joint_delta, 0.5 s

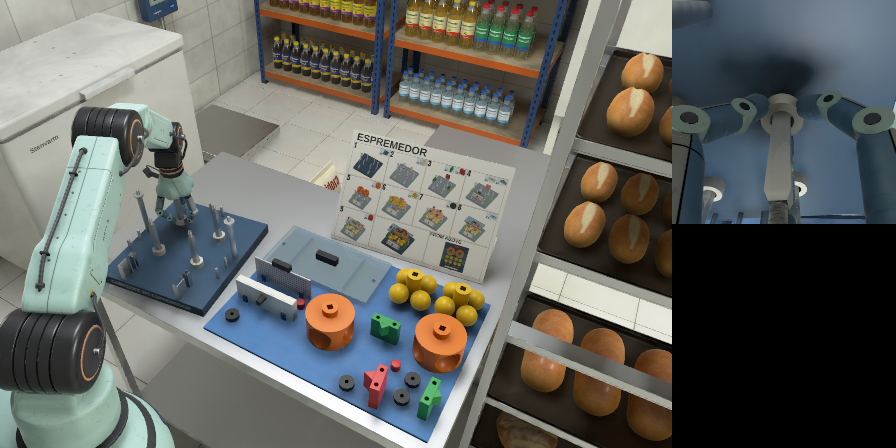R joints -29 55 67 -3 52 60, 529 320 66, -2 2 -100, 87 -49 -2, 25, tips 0 -21 146, 17 9 145, -18 10 145. Torso joints 273. Base. Camera -236 -592 1022, 65 37 -66, 50 -87 1

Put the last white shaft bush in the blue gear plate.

R501509500500490500486t500506497i499496498m503496498
